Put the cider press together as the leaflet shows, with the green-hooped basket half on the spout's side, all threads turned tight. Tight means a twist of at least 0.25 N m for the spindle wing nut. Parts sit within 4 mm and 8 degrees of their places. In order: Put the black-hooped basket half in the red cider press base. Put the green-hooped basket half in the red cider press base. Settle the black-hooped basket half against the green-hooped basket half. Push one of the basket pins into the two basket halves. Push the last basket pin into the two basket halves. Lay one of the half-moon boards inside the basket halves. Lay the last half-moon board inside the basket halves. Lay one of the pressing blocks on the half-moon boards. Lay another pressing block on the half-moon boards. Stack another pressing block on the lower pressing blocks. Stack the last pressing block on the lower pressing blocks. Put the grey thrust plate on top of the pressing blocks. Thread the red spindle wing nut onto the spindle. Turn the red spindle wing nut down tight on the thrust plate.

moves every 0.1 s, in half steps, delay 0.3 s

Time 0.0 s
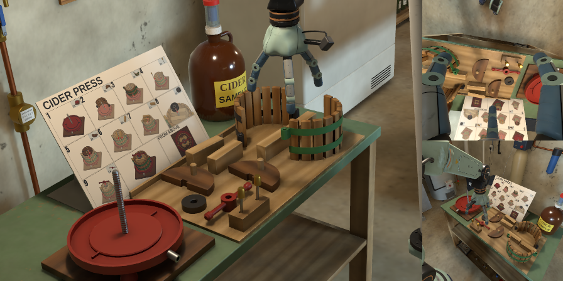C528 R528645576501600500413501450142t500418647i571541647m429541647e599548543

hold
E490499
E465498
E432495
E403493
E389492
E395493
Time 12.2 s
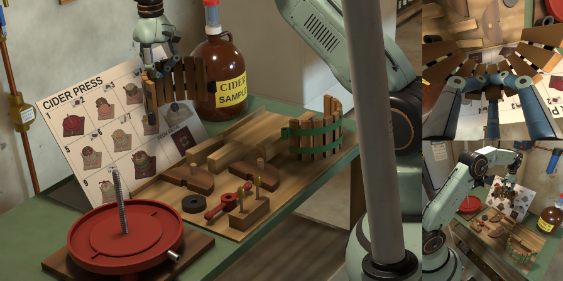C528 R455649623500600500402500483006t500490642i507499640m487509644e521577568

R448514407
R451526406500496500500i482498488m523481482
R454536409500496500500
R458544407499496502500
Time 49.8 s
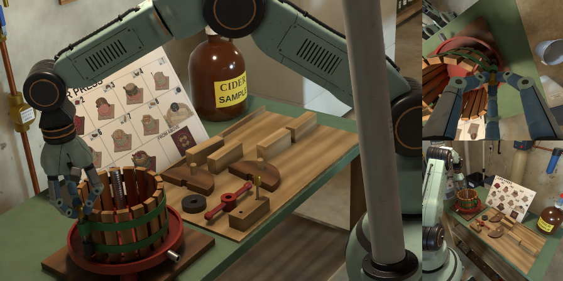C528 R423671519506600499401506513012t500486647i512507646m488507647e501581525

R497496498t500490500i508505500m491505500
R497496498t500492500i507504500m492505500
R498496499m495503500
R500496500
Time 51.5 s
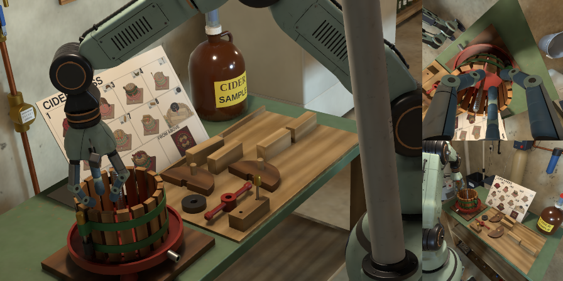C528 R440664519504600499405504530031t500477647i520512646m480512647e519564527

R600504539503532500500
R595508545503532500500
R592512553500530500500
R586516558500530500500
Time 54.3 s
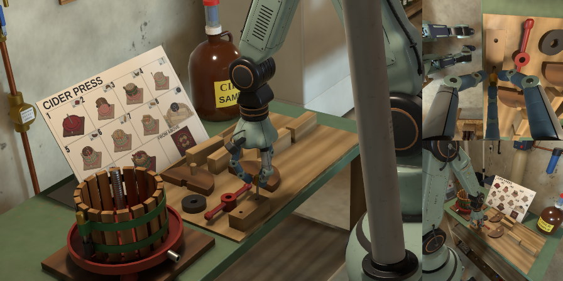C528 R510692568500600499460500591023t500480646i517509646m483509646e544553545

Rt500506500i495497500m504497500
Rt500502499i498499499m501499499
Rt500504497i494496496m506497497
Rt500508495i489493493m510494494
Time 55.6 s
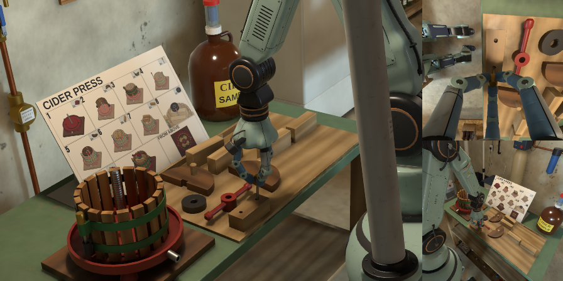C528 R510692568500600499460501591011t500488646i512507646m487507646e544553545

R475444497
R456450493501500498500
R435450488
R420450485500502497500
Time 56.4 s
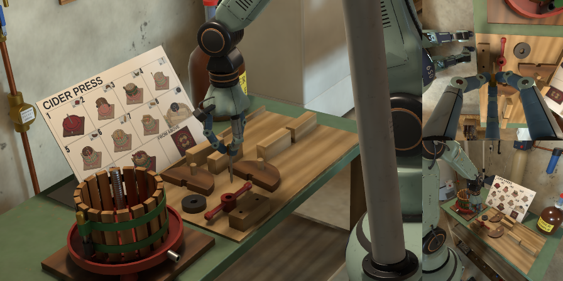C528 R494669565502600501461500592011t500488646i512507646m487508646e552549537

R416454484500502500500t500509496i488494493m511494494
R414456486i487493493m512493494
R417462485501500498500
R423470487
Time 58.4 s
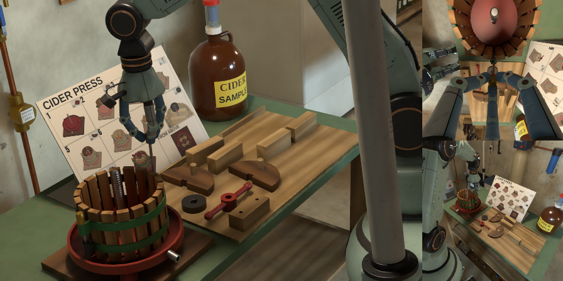C528 R455656558502600501463500593011t500488646i511507646m487507646e531558539

R500510500
R500510500
R500512500
R500512500
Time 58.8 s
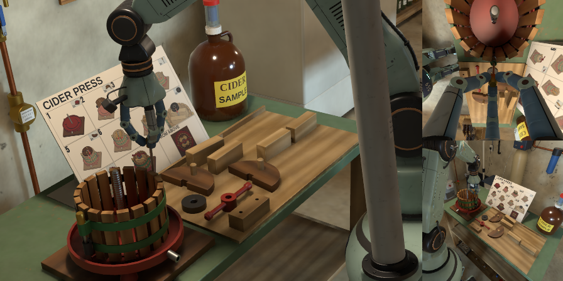C528 R455658558502600501462500593011t500488646i512507646m487508646e530558539

R500512500
R500510500
R502510501
R502512501
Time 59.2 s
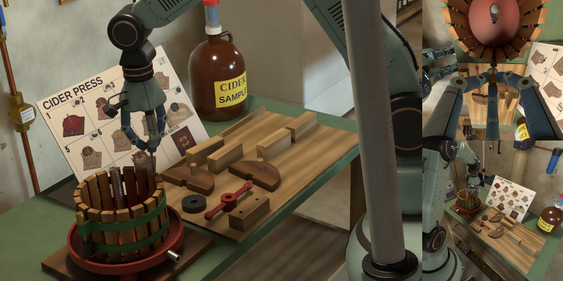C528 R455661558502600501462500593011t500488646i512507646m487508646e529559539

R500512500
R500510500
R500510500
R500512500
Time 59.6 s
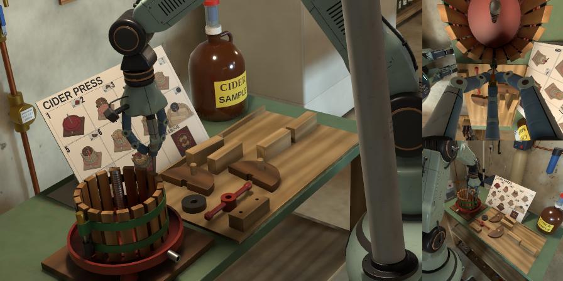C528 R455664558503600501462500593011t500488646i512507646m487508646e528560540

R500512500
R500510500
R500510500
R500512500
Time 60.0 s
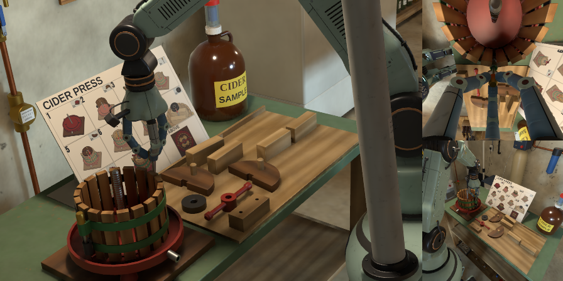C528 R455666558503600501462500593011t500488646i512507646m487508646e527560540

R500512500
R500510500
R500510500
R500512500
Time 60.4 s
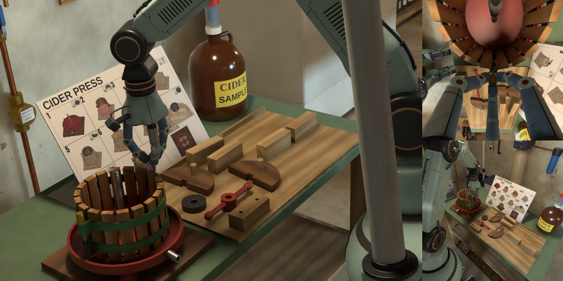C528 R455668558502600501462500593011t500488646i512507646m487508646e526561540

R500510500
hold
hold
Rt500504498i494497497m506497497
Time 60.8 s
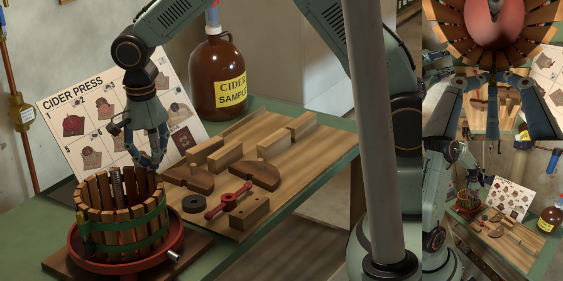C528 R455671558502600501462500593011t500488646i512507646m487508646e525562541

R500500503t500501500i499499500m501499500
R502500504t500498500i501501500m499501500
R502498504t500496500i503502500m497502500
R503496502t500492500i505503500m494503500
R502494501t500490500i509505500m492505500
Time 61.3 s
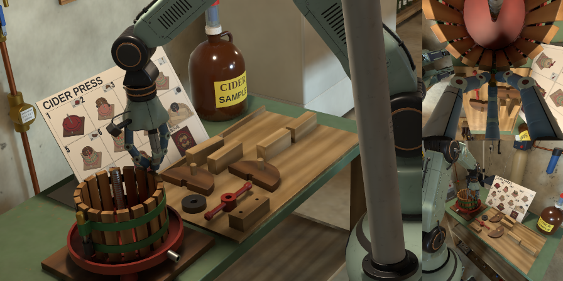C528 R455671558502600501462500593013t500487647i512507647m486508646e525562541

R502494501i507504500m495503500
Rt500496500i504502500
R500498500
hold
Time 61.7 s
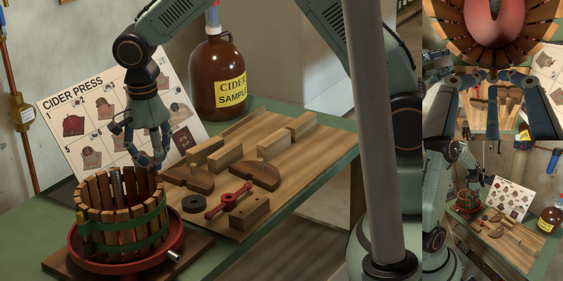C528 R456670559502600501462500593028t500478647i518511647m481511646e526561541

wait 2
R500482503
R503466507t500504500i497498500m503498500
R509470526t500504499i496498499m503498499
R517486549t500503500i497499500m503498500
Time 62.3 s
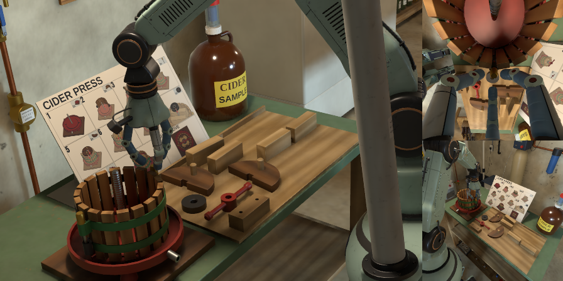C528 R456668559502600501462500593032t500476647i521512646m479512646e527561541

R522510569500498500500t500503499i496498499m503498499
R525534579t500500501i500500501m500500501
R527546583500498503500
R528548578
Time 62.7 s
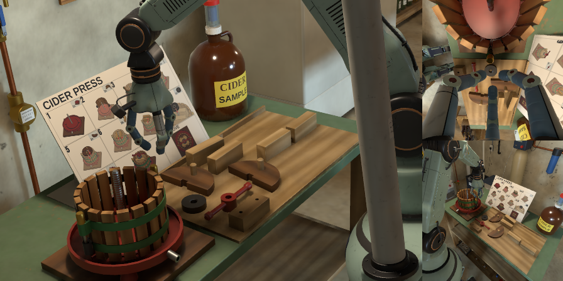C528 R458664566502600501462500593025t500479646i518510646m482510646e529560542

R528550578
R526552577t500500499
R526554577
R526554575499498502500
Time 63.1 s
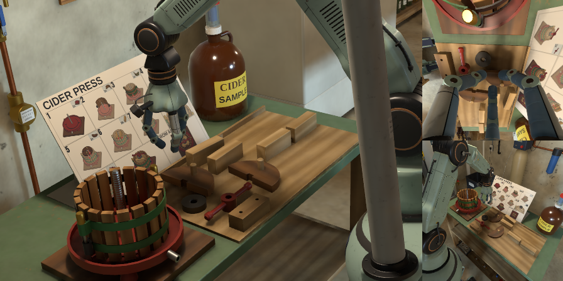C528 R464674584501600500461500592026t500479647i517510647m482511647e528563549

R522556569
R518554557
R513544536502500501500
R509532519
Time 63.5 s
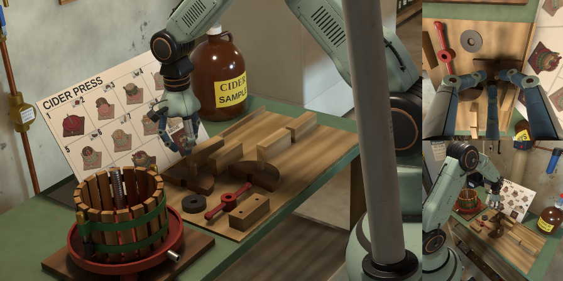C528 R470686600501600499460501592026t500479646i518510647m482511647e525569559

R504516508
hold
hold
hold
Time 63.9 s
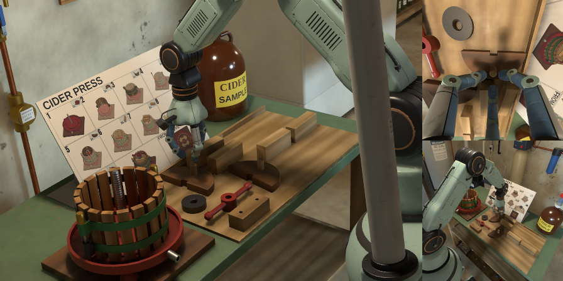C528 R472695607500600499460501592026t500479646i518510647m482511647e523575566

R500518500
R502534501t500504501i497498500m503498500
R500538503t500503499i494496498m505497498
R502532501t500503500i497498500m503498500
R500518500t500505498i493496497m507496497
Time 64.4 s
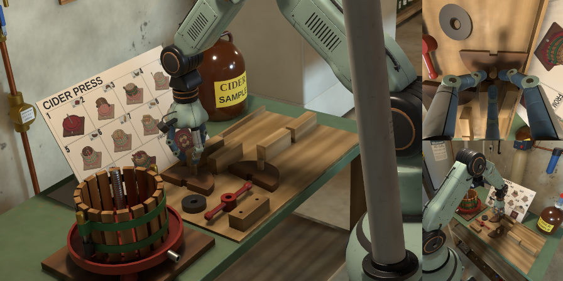C528 R472699607500600500460500592025t500480646i517510647m482510647e521577567

Rt500499500i501500500m499501500
R500500500t500500501i501501501m500500501
Rt500502501i501501501m498501501
Rm499501501
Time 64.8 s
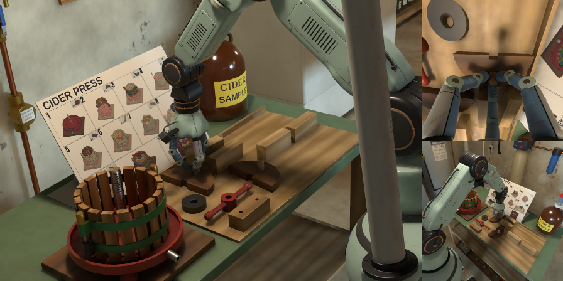C528 R472703608500600500460500592015t500484646i513507646m486508646e520579569

Rt500505500
Rt500505500
Rt500502499i497498499m503498499
Rt500506496i490494495m509494495
Rt500506496i488493494m511493494
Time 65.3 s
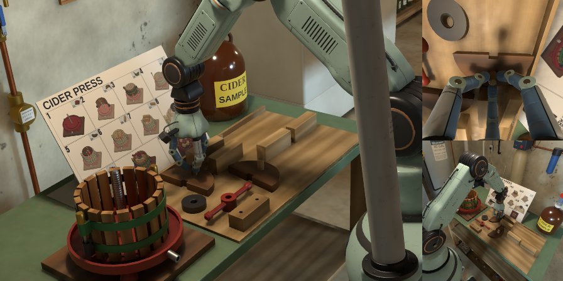C528 R473703608500600500460500592016t500486647i514508647m485509647e520579569

Ri491495495m509495496
Rt500507496i490495494m510495495
Rt500508496i488494493m512494494
hold
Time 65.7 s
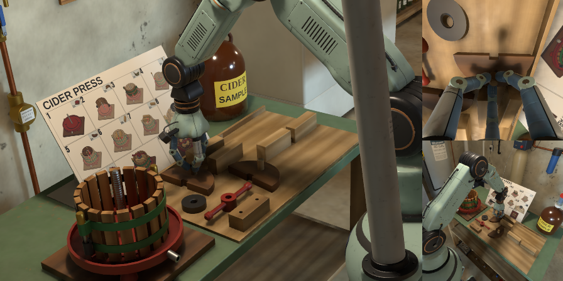C528 R473703608500600500460500592011t500489646i512507646m486507646e520579569

Rt500508496i488493493m513494493
Ri487493493
R500496500
R500478500
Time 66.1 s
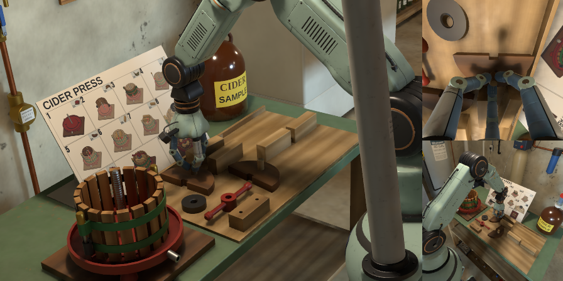C528 R473703608500600500460500592011t500489645i512506646m487507646e520579569

R500456500
R500432497500498500500
R496416495500496500500t500509495i486493492m513493493
R490404486500490500500t500510494i484492490m515492491
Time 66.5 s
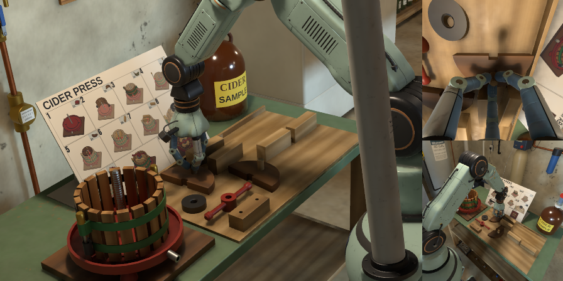C528 R472701608500600500460500592011t500489645i512506646m487507646e520578568

R482402473500482500500t500512494i483491489m517491490
R471406458500470500500
R463418445498460499500
R457434436498454499500
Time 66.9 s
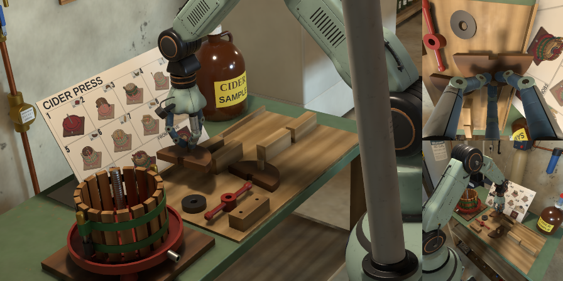C528 R471681605500600500455500589010t500489645i512506646m487507645e528568560

R457450433500452500500
R454456430500450500500
R454464430498452499500
R454466430498450499500
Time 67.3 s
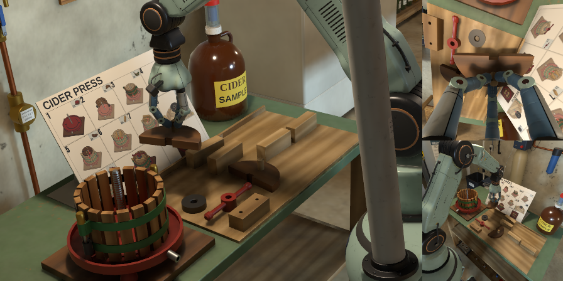C528 R464666595500600500434500575010t500489645i512506646m487507645e529563554

R455466432500450500500
R454464430499450502500
R455466429499452502500
R455466432500452500500
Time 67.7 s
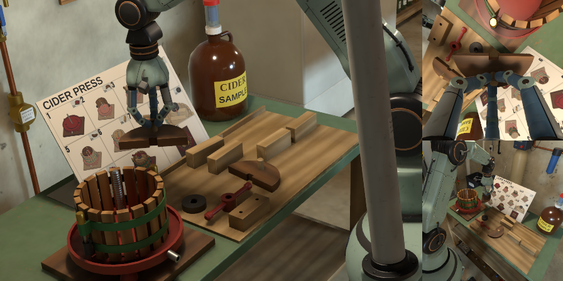C528 R454658580501600500411501545010t500489645i512506646m487507645e527562548

R455466432498450499500
R455470432498450499500
R455476432499452502500
R459490434499454502500
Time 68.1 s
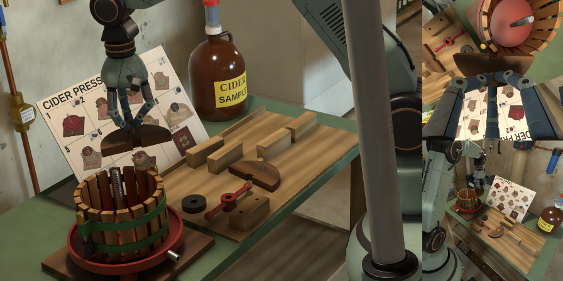C528 R445650565500600501400500509010t500489645i512506646m487507645e524563542

R462504439500458500500
R473520459500470500500
R485528480499486502500
R496520495499496502500
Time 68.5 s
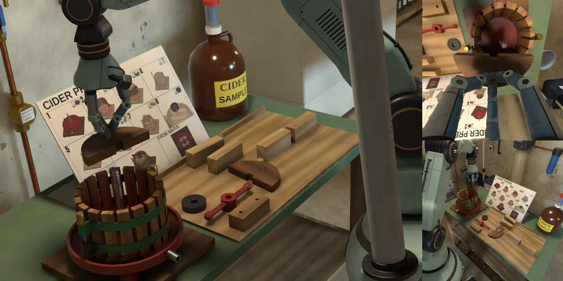C528 R434645548501600500405501469010t500489645i512506646m487507645e517567536

hold
R500500500500500500500
hold
R500500500
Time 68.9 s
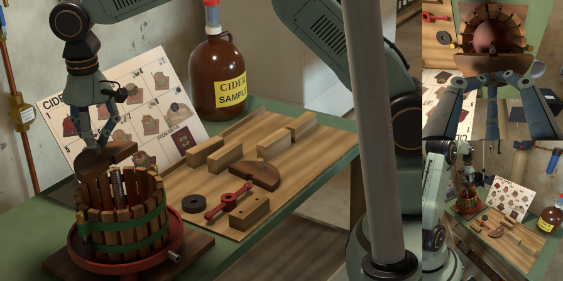C528 R431650544500600500409500459010t500489645i512506646m487507645e515568535

R502508501500504497500
R500520503501506496500
R499540502501504496500
R499554502
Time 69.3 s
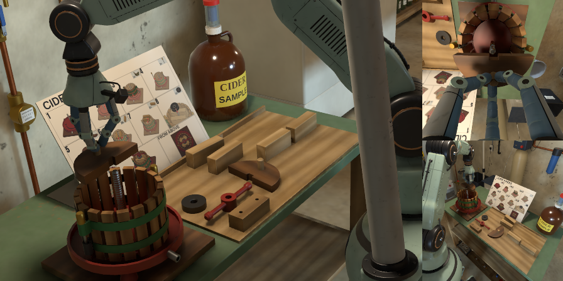C528 R431650544500600500409500459010t500489645i512506646m487507645e515568535

R502562501
R502564501
R501562498502500501500
R501558498505500503500
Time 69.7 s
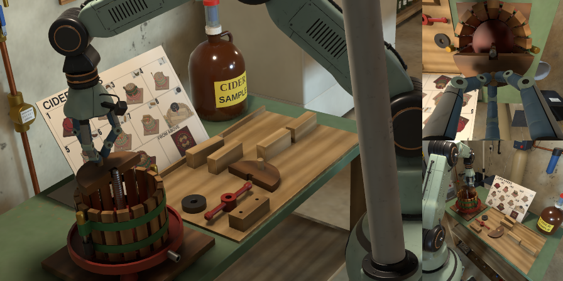C528 R431658544503600500408503462010t500489645i512506646m487507645e512571536

R505552496511500508500
R509544491520500514500
R511538488524500517500t500510494m517490489
R511536488524500517500
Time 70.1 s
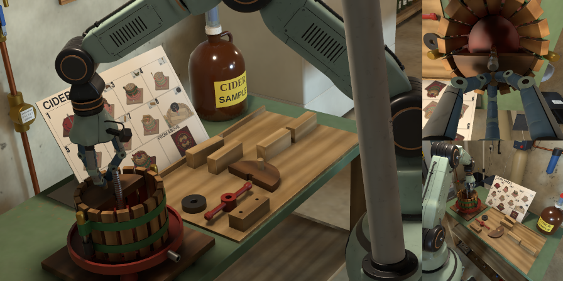C528 R431672545503600502408503462010t500489645i512506646m487507645e509574536

R507530490518500516500
R505522493512500511500
R505516496507500505500
R504514498
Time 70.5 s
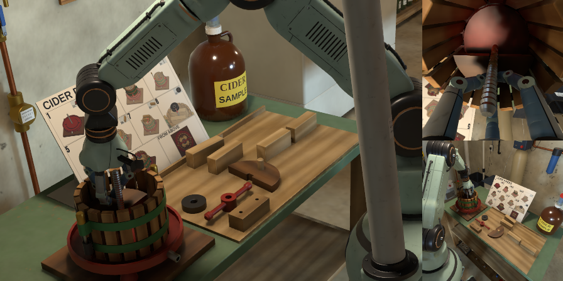C528 R433681543491598518408499462010t500489645i512506646m487506645e510572532

hold
R500504500
hold
hold
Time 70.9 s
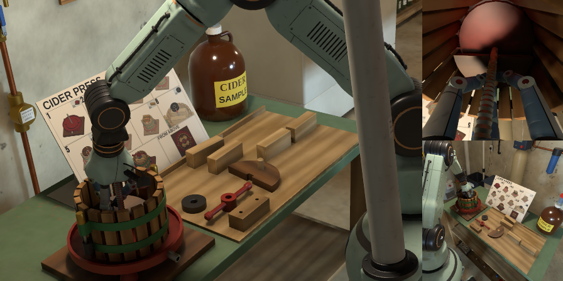C528 R433685542486596524408496461010t500489645i512506646m487506645e510572530

R500500500
hold
hold
hold
R500500500
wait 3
Rt500511495i484491490m516492491
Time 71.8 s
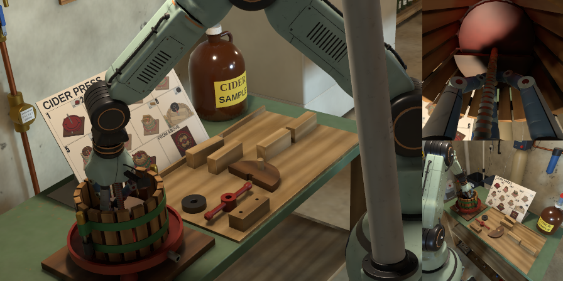C528 R433685543486596524408496461010t500489645i512506645m487506645e510572530

Rt500505498i492495496m508496496
Rt500499500i500501500m500500501
Rt500498500i502501500m498501500
Rt500496500i503502500m496502500
Rt500492500i506504500m494504500
Rt500491500i506504500m494505500
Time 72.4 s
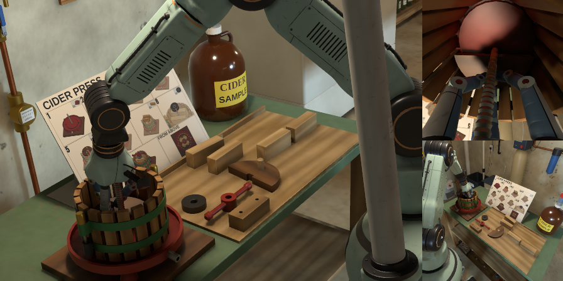C528 R433685543486596524408496461013t500487646i513506646m486506646e510572530

Rm497503501
Ri502502501
Rt500499501
hold
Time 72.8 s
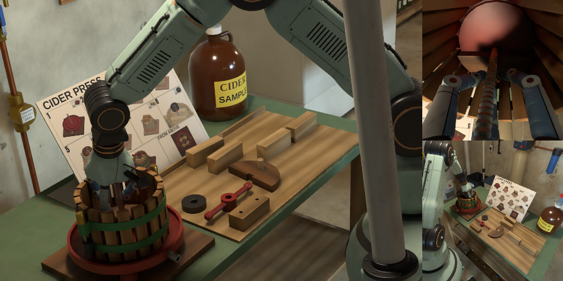C528 R433685542486596523408496461027t500479646i518510646m480510646e510572530

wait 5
R498502499
hold
hold
R499498502
R500482500
R500464500
R500450500
